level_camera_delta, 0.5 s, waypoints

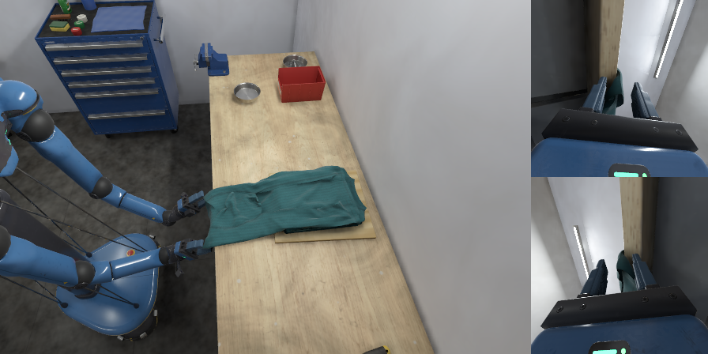R -210 1127 467, 83 -55 -3, 55 83 -2, 46. L -236 1128 698, 81 -55 20, -54 -83 -13, 46. Base. Camera 1991, 2 81 58, 100 -3 0

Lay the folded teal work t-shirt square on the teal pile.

R500490500500500507492 L500491500498500507492 B500500500
